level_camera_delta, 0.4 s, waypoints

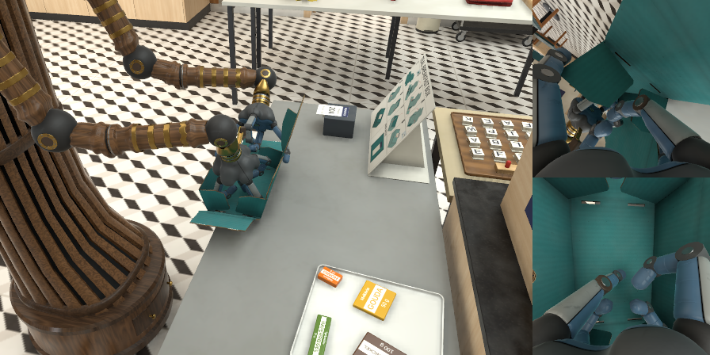R -64 819 1031, 18 92 34, 57 19 -80, 16, tips 0 -1 180, 34 0 132, 0 35 132, -34 0 132. L -47 782 1150, -14 58 -81, 20 81 55, 0, tips 0 -21 150, 113 -5 177, 0 -35 132, -108 11 174. Base. Camera 841, 0 60 80, 100 0 0

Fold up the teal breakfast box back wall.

R497511503500500500511t500489505i500500500m500500500r500500500 L501498499500500501500t500500501i505511498m500501501r518481507
